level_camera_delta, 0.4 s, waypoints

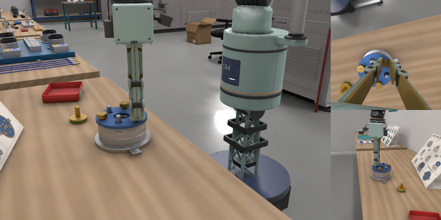R -70 282 719, 0 100 0, 12 0 -99, 24. Camera 1231, 0 37 93, 100 1 0

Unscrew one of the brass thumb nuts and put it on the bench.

R500500500500454500515
